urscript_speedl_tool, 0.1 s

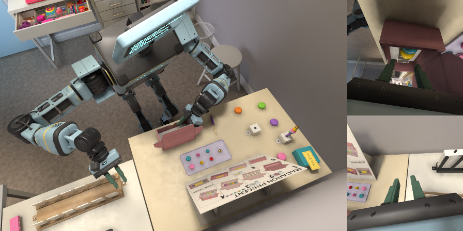R -257 792 146, 44 68 -59, -81 2 -58, 28. L -14 939 443, -60 73 -32, 34 -13 -93, 48. Base. Camera 1752, -5 87 48, 100 6 0

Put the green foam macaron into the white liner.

speedl(in_tool([0.000, 0.000, 0.000, 0.00, 0.00, 0.00]), a=5) # right
rq_move(190) # right
speedl(in_tool([0.058, -0.013, -0.120, 0.01, 0.39, 0.33]), a=5) # left
rq_move(134) # left
set_base([0.000, 0.000, 0.00])
